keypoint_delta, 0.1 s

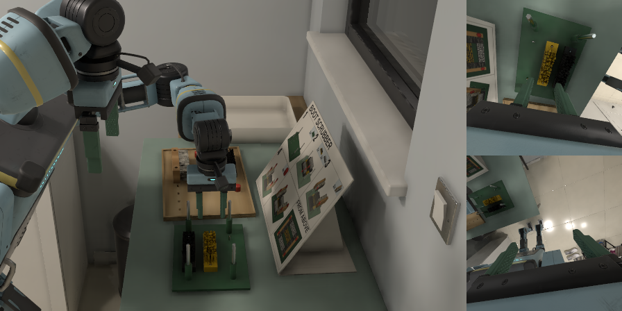R -193 464 843, 0 100 0, -4 0 -100, 110. L -31 833 1195, 1 100 0, -100 1 -7, 42. Base. Camera 960, 1 49 87, 100 -3 0

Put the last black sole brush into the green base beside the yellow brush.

R500500500 L505480547492499500504501502 B500500500
